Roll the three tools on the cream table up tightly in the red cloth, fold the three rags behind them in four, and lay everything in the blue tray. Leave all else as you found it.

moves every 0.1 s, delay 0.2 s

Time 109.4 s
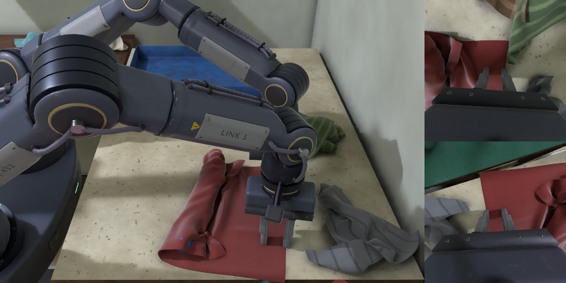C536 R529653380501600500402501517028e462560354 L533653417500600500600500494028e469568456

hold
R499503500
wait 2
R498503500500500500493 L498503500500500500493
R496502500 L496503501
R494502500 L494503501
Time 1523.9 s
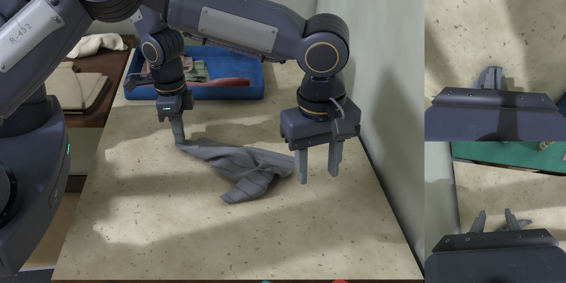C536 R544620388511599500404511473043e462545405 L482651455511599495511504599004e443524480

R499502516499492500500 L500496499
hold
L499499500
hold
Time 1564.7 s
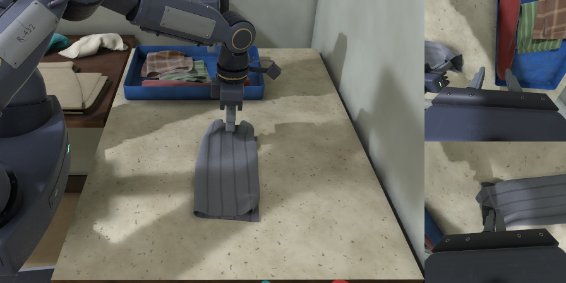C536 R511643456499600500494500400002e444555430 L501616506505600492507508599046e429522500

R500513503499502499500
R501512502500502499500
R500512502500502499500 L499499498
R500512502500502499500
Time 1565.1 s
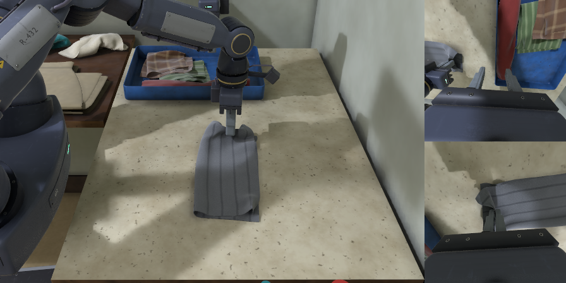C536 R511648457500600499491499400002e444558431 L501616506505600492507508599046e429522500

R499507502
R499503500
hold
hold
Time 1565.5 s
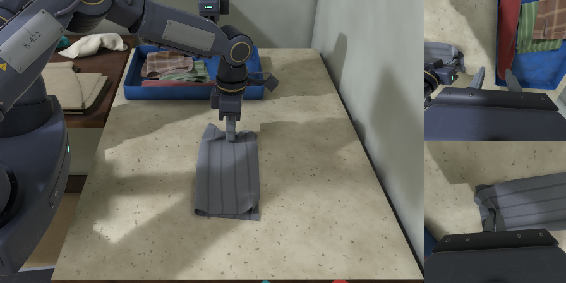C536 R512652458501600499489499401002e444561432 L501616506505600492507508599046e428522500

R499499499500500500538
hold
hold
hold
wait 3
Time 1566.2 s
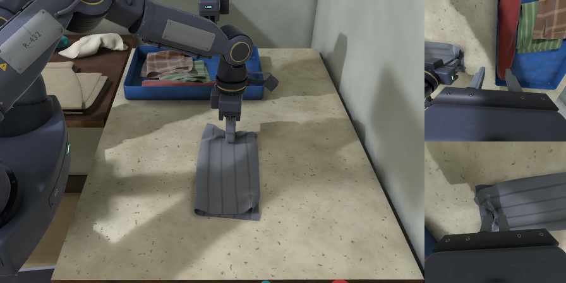C536 R511652458501600499489499401027e444561432 L501616506505600492507508599046e428522500

hold
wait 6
R500500501500500501500
R500501503
R499501502
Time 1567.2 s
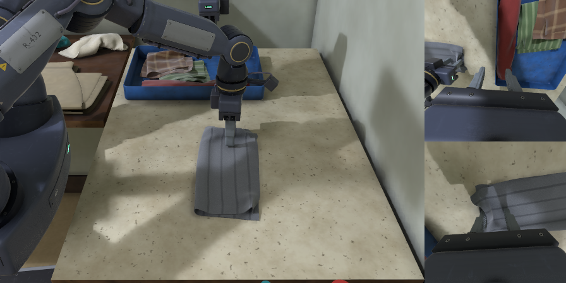C536 R512652458500600499489499401040e445561432 L501616506505600492507508599046e428522500

hold
hold
hold
R500500499
R499501499
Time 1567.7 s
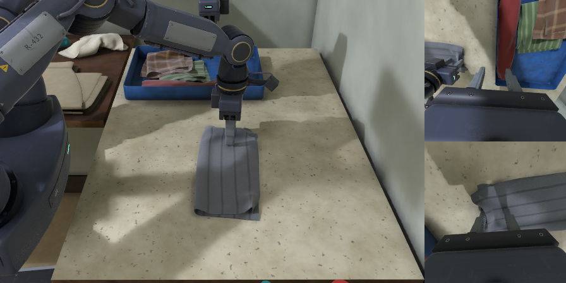C536 R512652459500600499489499401040e445562432 L501616506505600492507508599046e428522500

R499501499
R499501499
hold
R499501499
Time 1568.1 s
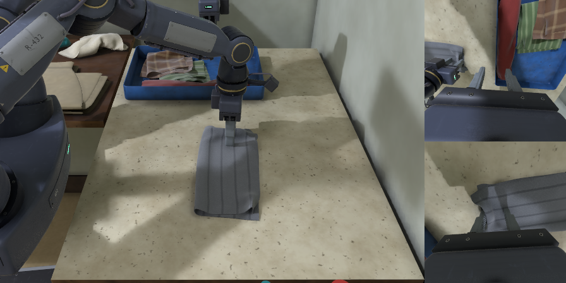C536 R512653459500600499489499401040e445562432 L501616506505600492507508599046e428522500

hold
hold
R499502499
hold
hold
R499501499500501500493
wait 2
R499502499500500500504
R499502498500500500496
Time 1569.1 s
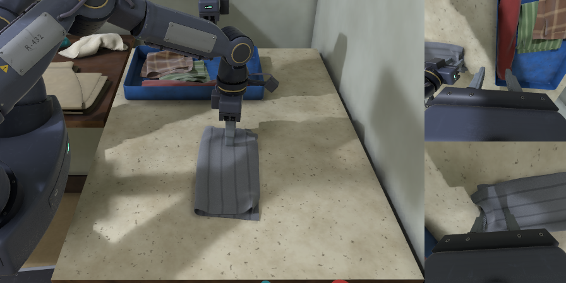C536 R512653459500600499489499401033e445562432 L501616506505600492507508599046e429522500

R499501498
hold
hold
R499502499
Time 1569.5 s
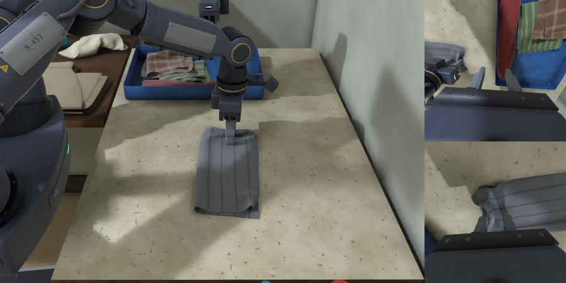C536 R512653459500600499489499401029e445562432 L501616506505600492507508599046e429522500

hold
hold
R499501499
hold
hold
R499501499500500500493
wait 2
R499502499500500500504
R499502499500500500504
R499502498500500500493
hold
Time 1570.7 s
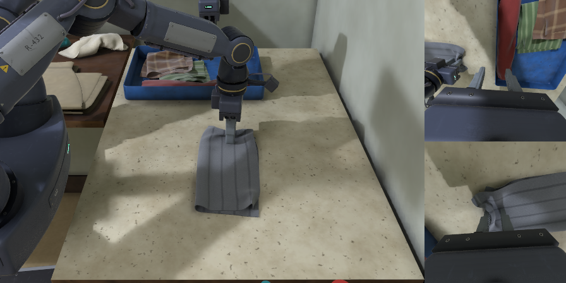C536 R512653459500600499489499401023e445562432 L501616506505600492507508599046e429522500

hold
R499501499500500500493
hold
R499502498500500500496
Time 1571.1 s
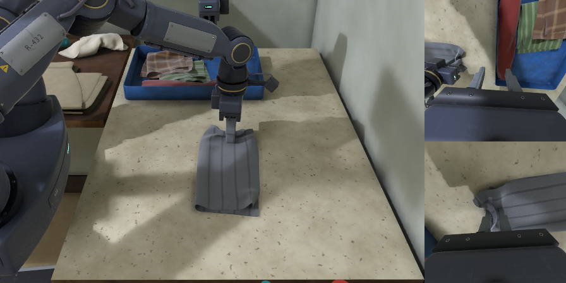C536 R512653459500600499489499401011e445562432 L501616506505600492507508599046e429522500

hold
R499502498500500500497
hold
hold
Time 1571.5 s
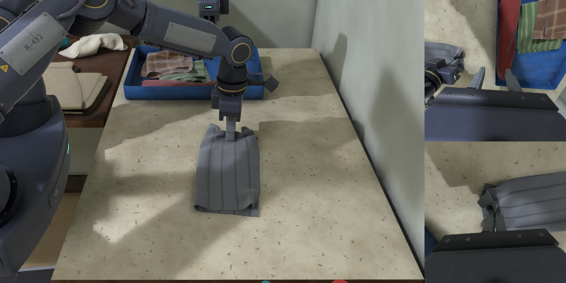C536 R512653459500600499489499401002e445562432 L501616506505600492507508599046e429522500

hold
R499502498500500500504
hold
R499501498
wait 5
R499497497
R499492496500499500500
R499488495
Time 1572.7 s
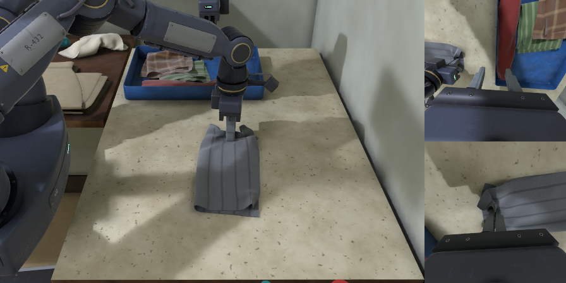C536 R512652459500600499489499401002e445562432 L501616506505600492507508599046e429522500

R498486495500499500500
R498486495
R499487496500499501500
R499487496
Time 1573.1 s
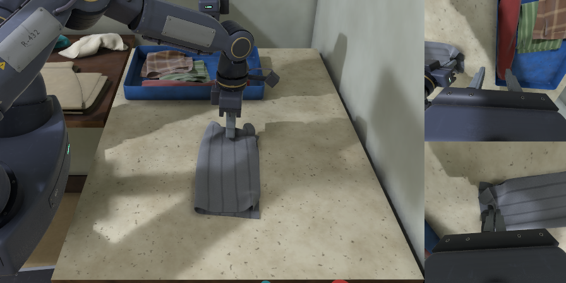C536 R511648457500600499490499401002e444558431 L501616506505600492507508599046e428522500

R499488495501499500500
R499492496
hold
hold
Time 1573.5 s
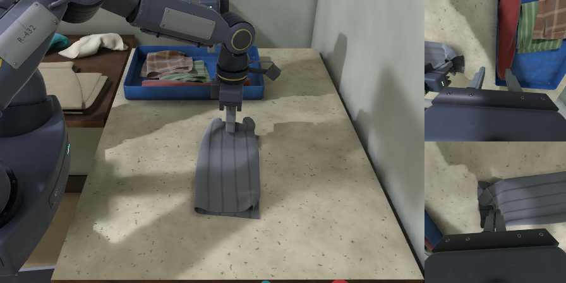C536 R511644456500600500491500400002e443555430 L501616506505600492507508599046e428522500

hold
R499503502499500500500
R499507504
R500509505499501500500
R500509505
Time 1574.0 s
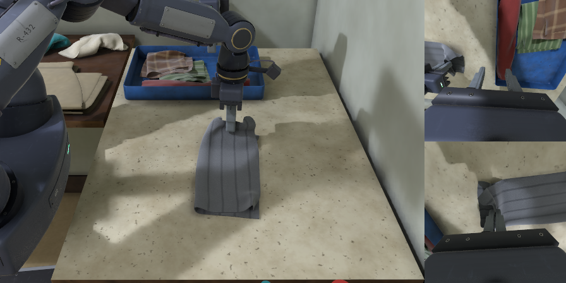C536 R511644457499600499491499400002e444557431 L501616506505600492507508599046e428522500

R499509505499501499500
R499509506
R499509506499501500500
R500508505499501500500
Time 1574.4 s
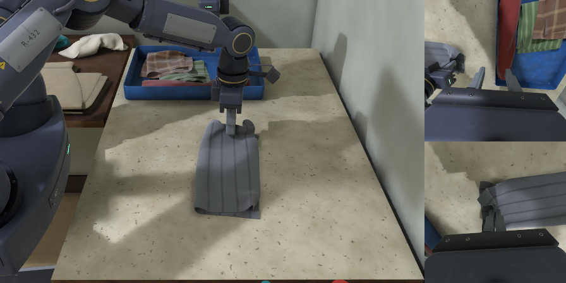C536 R511648459500600497490497401002e444561432 L501616506505600492507508599046e428522500

R500506503
hold
R499499499
hold
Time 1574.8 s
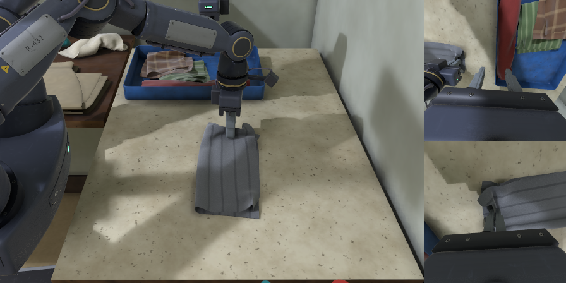C536 R512652461500600496489496401002e445564433 L501616506505600492507508599046e428522500

hold
hold
R499499499500500500538
hold
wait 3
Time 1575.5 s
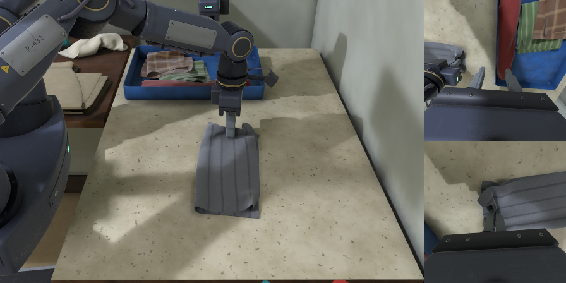C536 R512651461500600496489496401015e445564433 L501616506505600492507508599046e428522500

hold
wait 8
R499501497500501500500
R499503495500502500500
hold
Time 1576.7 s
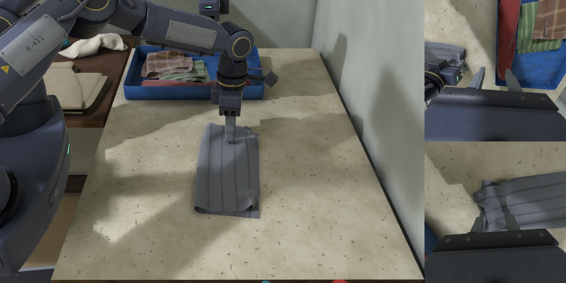C536 R512652461500600496489496401040e445564433 L501616506505600492507508599046e428522500

hold
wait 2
R500500499
R500501499
R499502499
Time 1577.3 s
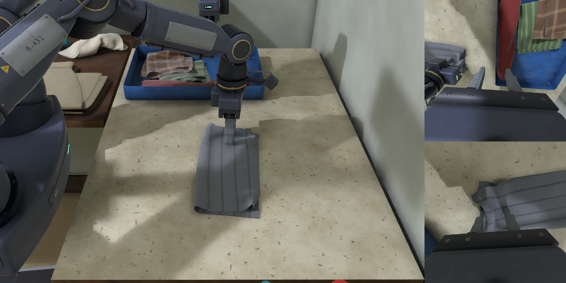C536 R511652460500600496487496401040e445564433 L501616506505600492507508599046e428522500

hold
R499502499
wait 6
R499503498500500500500
R499502499501500500500
R499502499501500500500
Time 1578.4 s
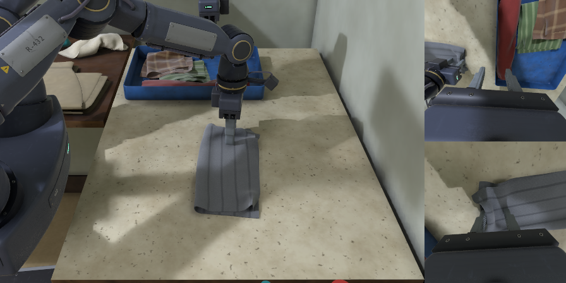C536 R512653460500600497487497401040e445564433 L501616506505600492507508599046e429522500

hold
R498502498
hold
hold
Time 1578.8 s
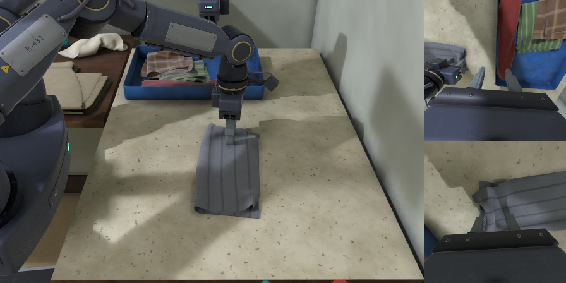C536 R512653460500600498487498401040e445564433 L501616506505600492507508599046e429522500

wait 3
R499502498500500500493
hold
hold
R498503498499500500494
hold
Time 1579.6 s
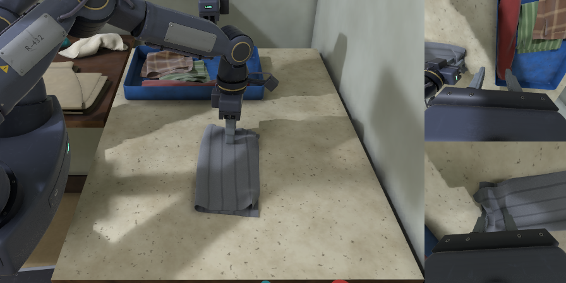C536 R512653460500600499487499401033e445563433 L501616506505600492507508599046e429522500

R498502498
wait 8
R499502499500500501493
hold
hold
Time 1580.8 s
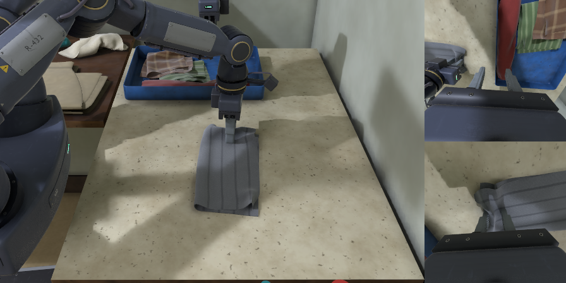C536 R512653460500600498487498401027e445563433 L501616506505600492507508599046e429522500

R498503498499500500504
hold
R498502498500500500500
hold
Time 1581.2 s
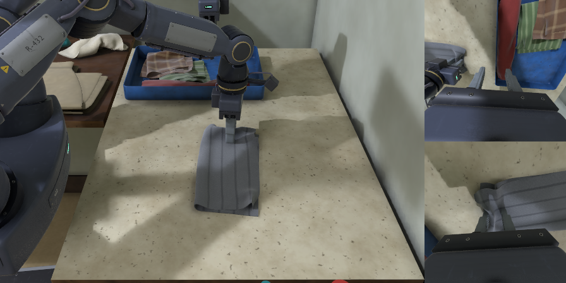C536 R512653460500600498487498401027e445564433 L501616506505600492507508599046e429522500

hold
R499502499499500500504
R499502499500500500504
hold
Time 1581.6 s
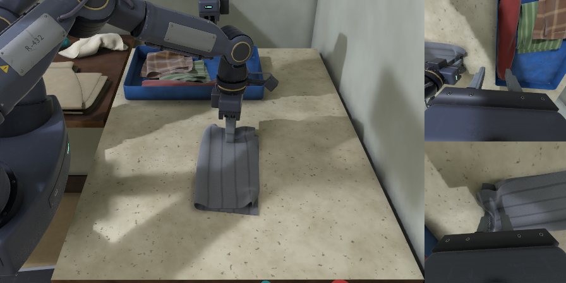C536 R512653460500600498487498401021e445563433 L501616506505600492507508599046e429522500

hold
R499503498499500500504
R499503498499500500508
R499502498
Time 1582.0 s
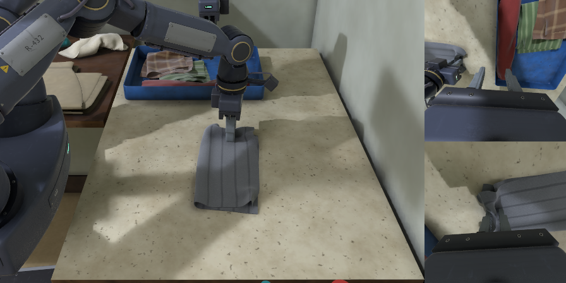C536 R512653460500600498487498401015e445563433 L501616506505600492507508599046e429522500

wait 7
R498503498500500500495
hold
R499502498500500500495
R499502499500500501504
R499502498500500501504
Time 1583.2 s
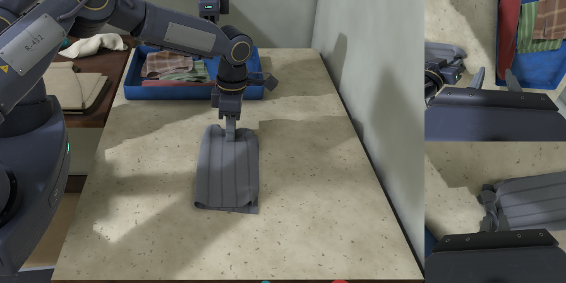C536 R512653460501600498487498401009e445563433 L501616506505600492507508599046e429522500

R499502498500500500500
hold
R498503498500500500504
hold
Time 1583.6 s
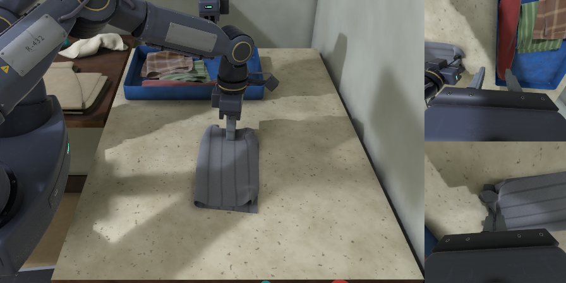C536 R512653460500600498487498401004e445564433 L501616506505600492507508599046e429522500

R498502498
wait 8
R499503498
hold
hold
R498498497
R498494496
R499489495500499500500
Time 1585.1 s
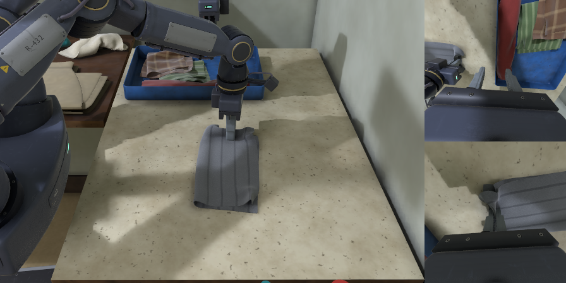C536 R512653460500600498487498401003e445563433 L501616506505600492507508599046e429522500

R499487496
R499487496501499500500
R499488496
R499487495501499500500
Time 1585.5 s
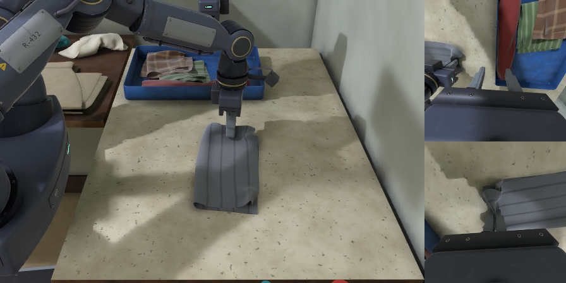C536 R511649459500600498488498401003e444560432 L501616506505600492507508599046e428522500

R498489496
R499492497
hold
hold
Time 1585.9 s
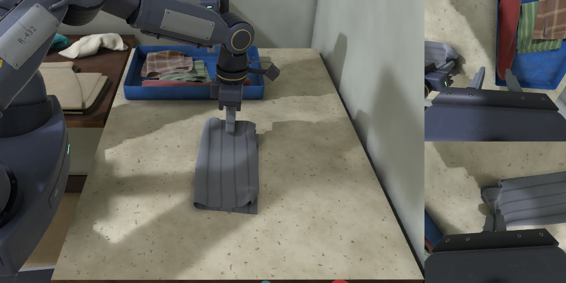C536 R511644457500600499489499401003e443557431 L501616506505600492507508599046e428522500

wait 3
R499498498501500500500
R499496497
R499492495503500500500
R499490493504500500500
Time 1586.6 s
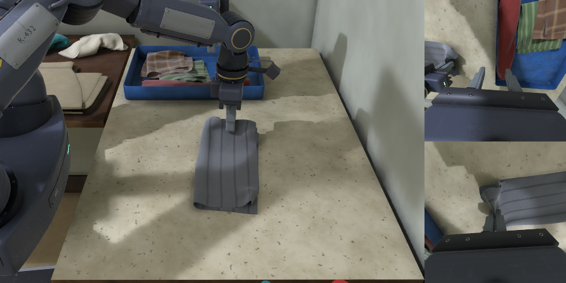C536 R511644457500600500489500401003e443556431 L501616506505600492507508599046e428522500

R499487492505500500500
R499486491505500500500
R499485490505500500500
R499487489505500500500
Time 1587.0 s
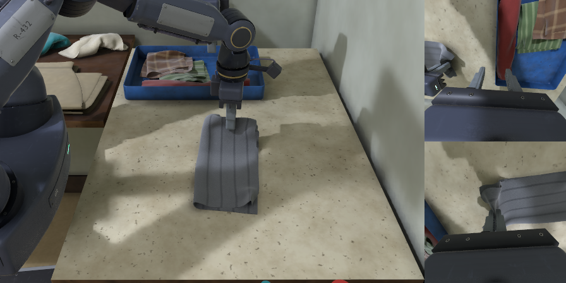C536 R511640455500600505489505401003e442550428 L501616506505600492507508599046e428522500

R499488488505500500500
R499489487505500499500
R498491486505500499500
R498492486505500499500
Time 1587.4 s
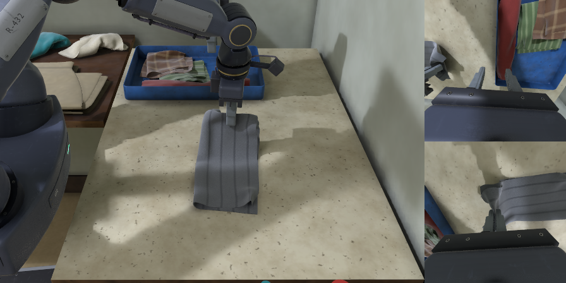C536 R511635450500599512489512401003e442543424 L501616506505600492507508599046e429522500

R499492486505500500500
R499492485505500499500
R499493484506500499500
R498494484506500499500
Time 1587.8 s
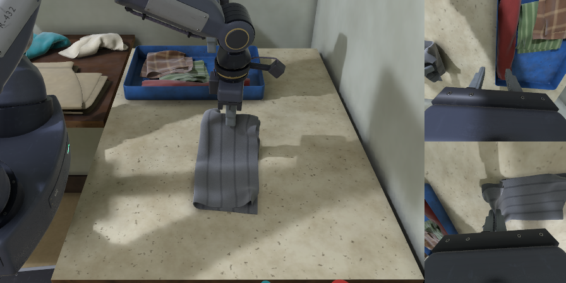C536 R511632445501598519489519402003e442537419 L501616506505600492507508599046e429522500

R498495484505500500500
R498497485505500500500
R499499484505500499500
R499500483506500499500
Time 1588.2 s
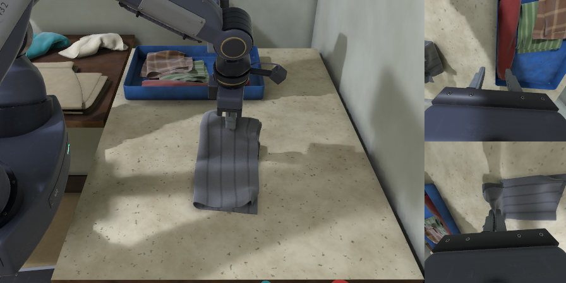C536 R510630439502596526490527404003e443532412 L501616506505600492507508599046e429522500

R498501483506500499500
R498501483505500499500
R498501483505500499500
R499502484505500500500
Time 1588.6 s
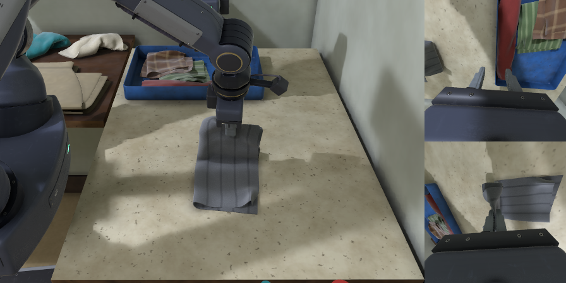C536 R510630432503594534490534407003e445529405 L501616506505600492507508599046e429522500

R498504484505500500500
R498506485505500499500
R498507485505500499500
R498508486504500500500
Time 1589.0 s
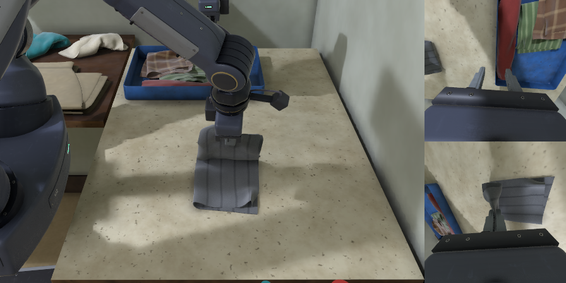C536 R510632426504591540490540409003e448527399 L501616506505600492507508599046e429522500

R499508486504500500500
R499508486504500499500
R498508486505500499500
R498509487504500500500
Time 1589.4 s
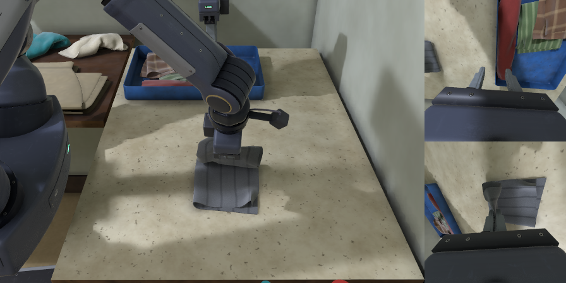C536 R509635421505589546490546412003e452527393 L501616506505600492507508599046e429522500

R498510488504500500500
R499511490503500499500
R498511490503500499500
R498511491503500500500
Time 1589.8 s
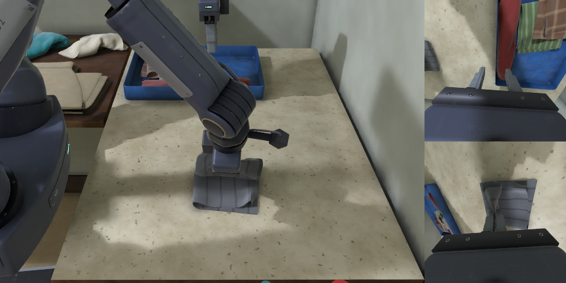C536 R509639416505586551491551414003e457529387 L501616506505600492507508599046e428522500

R498510492503500500500
R499508494
R499506495502500499500
R499504496
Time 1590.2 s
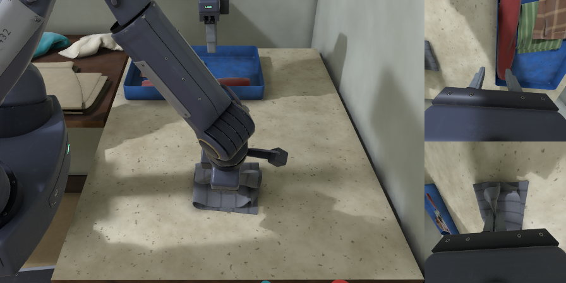C536 R509644412505584554491554416003e460531384 L501616506505600492507508599046e428522500

hold
hold
hold
R499501498
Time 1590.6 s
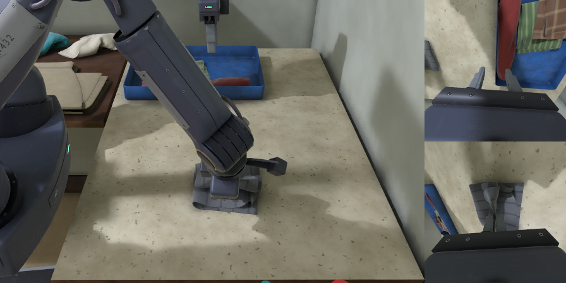C536 R508646411506583555491555417003e461532383 L501616506505600492507508599046e428522500

R499504497501500500500
R498505496
R499505495
R499505496501500500500
R499505496
